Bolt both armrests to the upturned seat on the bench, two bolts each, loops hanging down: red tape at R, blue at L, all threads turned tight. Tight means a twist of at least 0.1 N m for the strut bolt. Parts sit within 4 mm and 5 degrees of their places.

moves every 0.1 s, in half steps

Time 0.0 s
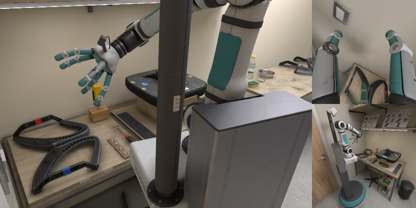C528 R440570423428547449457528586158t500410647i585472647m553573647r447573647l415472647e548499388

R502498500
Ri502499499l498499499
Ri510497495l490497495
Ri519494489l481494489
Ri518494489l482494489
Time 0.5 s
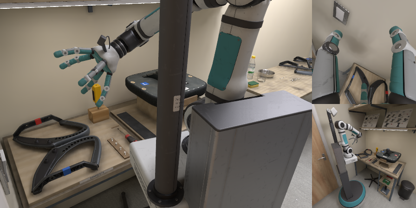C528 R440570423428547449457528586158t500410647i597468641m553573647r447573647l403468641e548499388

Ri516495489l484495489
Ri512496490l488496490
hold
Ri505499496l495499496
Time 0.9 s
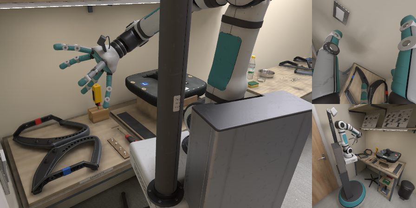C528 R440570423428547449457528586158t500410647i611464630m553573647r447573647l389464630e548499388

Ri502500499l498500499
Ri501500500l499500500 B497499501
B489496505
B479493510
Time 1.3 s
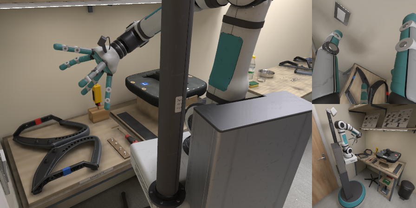C528 R441571420429547448456528585158t500410647i613464629m553573647r447573647l387464629e550499386

B468489515
B459486519
B451483522
B446480525
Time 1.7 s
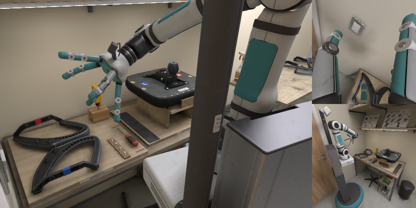C528 R452570398432547444451528583158t500410647i613464629m553573647r447573647l387464629e561499373

B442478527
B439478529
B437478529
B438478529
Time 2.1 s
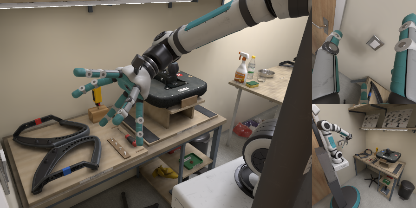C528 R470570369437548438444528578158t500410647i613464629m553573647r447573647l387464629e581499353

B442479528
B447480525
B452483522
B460486519
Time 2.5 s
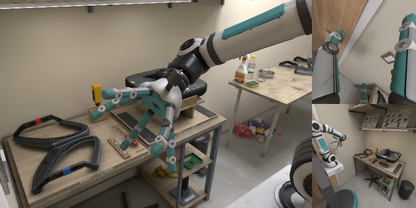C528 R486570347441547434439528574158t500410647i613464629m553573647r447573647l387464629e600499337

B469489515
B479493510
B489496505
hold
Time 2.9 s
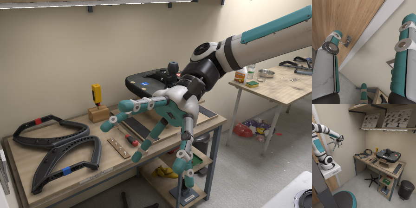C528 R494570337444548432437528572158t500410647i613464629m553573647r447573647l387464629e608499331

hold
hold
hold
hold
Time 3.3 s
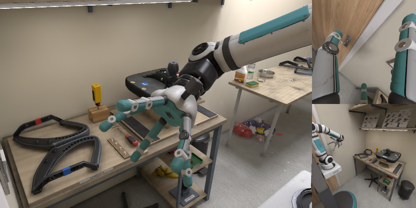C528 R494570338444547432437528572158t500410647i613464629m553573647r447573647l387464629e608499331

hold
hold
R502502502
R504518509509498496500t500504500m498497500r502497500
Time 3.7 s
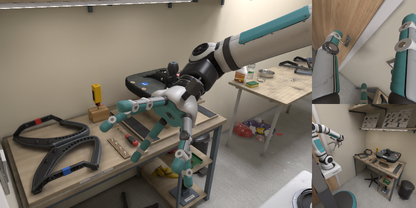C528 R494571338444548433437527572158t500410647i613464629m553573647r447573647l387464629e608499331

R504536519518494491500t500507500m496494500r504494500
R506558532529490488500t500510500m494492500r506492500
R507576544540486484500t500511500m494491500r506491500
R510586559549482481500t500509500m494491500r506491500
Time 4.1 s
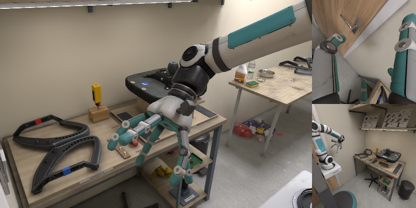C528 R495583344454566441434519572143t500420647i613464629m547564647r453564647l387464629e603498335

R512588572553478480500t500507500m494491500r506491500
R510584582555474481500t500505500m493491500r507491500
R509580587557470483500t500505500m493491500r507491500
R504572593558466485500t500506500m493491500r507491500
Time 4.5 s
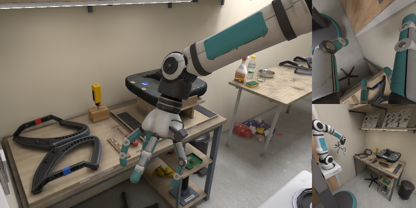C528 R497603362474590465421501562120t500429647i613464629m539554647r461554647l387464629e592498341

R499562596558462485500t500507500m493491500r507491500
R492554598556460485500t500508500m493491500r507491500
R487548595554458485500t500508500m493491500r507491500
R481542592550454486500t500509500m493490500r507490500
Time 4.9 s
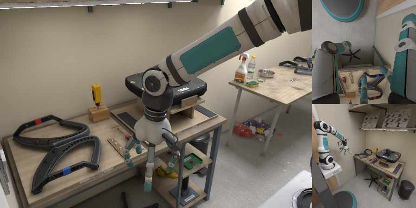C528 R496617387492600503405491529094t500439647i613464629m530542647r470542647l387464629e580500346

R474536589548452485500t500509500m493490500r507490500
R469532583546450483500t500509500m493490500r507490500
R464530576544448483500t500509500m493490500r507490500
R459530569543446480500t500510500m497495500r503495500
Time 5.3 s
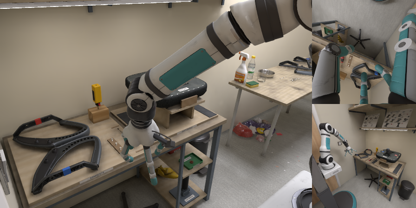C528 R488625405498594533401502489068t500450647i613464629m522531647r478531647l387464629e567504351

R457530563541446478500t500511500m496495500r504495500
R454530556539448477500t500511500
R453532550538448475500t500511500
R454534546539448471500t500505498m497496498r503496498
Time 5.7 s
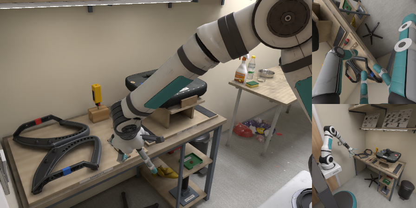C528 R478632418497582557415528455054t500463647i613464629m520527647r480527647l387464629e553511355

R455534542539450469500t500513495i498500502m492489495r508489495l502500502
R458536536539454467500t500503500i500499500m500499500r500499500l500499500
R460536535542456466500t500505499i499500500m498497499r502497499l501500501
R463536531544458464500t500497502i501500499m504505502r496505502l499500499
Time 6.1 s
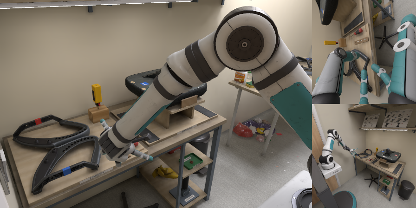C528 R468639427492563577445562444042t500469645i611464631m517523645r483523645l388463630e539522358

R464534527546462464500t500498501m503504501
R463532521550464467500i504499496
R458530514551464470500
R448532504552460474500i503499497l498499498
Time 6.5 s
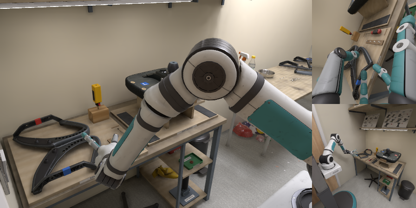C528 R458646432482536591479589461049t500467646i611464631m519526646r481526646l389464631e526537359

R438538494553458478500i503499497
R429548479552456484500
R424558470548454487500l499500499
R435562470540460492500
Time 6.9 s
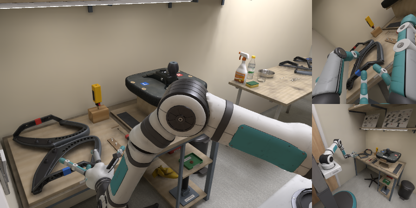C528 R441657428455507589499600492049t500467646i612464630m519527646r481526646l387463629e516559360

R448562477531468496500
R463552490519478498500
R477540503511486498500
R488526510l498499498
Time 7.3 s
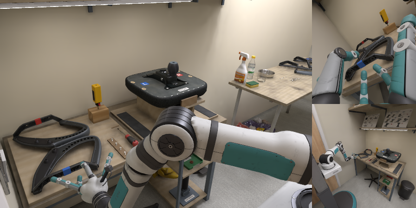C528 R433668426443497582502600505049t500467646i612464630m519527646r481526646l389464631e512577362

R494516509502496500500
R499504506
Rl499500499
hold
hold
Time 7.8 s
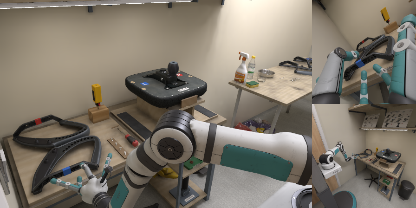C528 R432669427442497581502600505049t500467646i612464630m519527646r481526646l388464630e512580363

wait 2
Rl498499498
R504496499
hold
Rl499500499
R502496500
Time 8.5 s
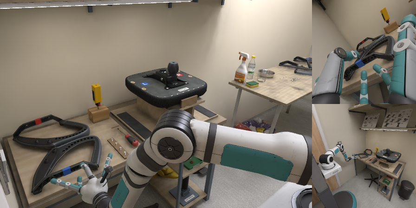C528 R432669427442497581502600505049t500467646i612464630m519527646r481526646l387464629e512579363

hold
R502500502t500501500i501500499m499499500r501499500
R500514510500504500500t500502500l501500500
R496532522500506500500t500510496i499500501m495493497r505493497l504501503
R483540542500506502500t500501500i502499498m499499500r500499500l500499500
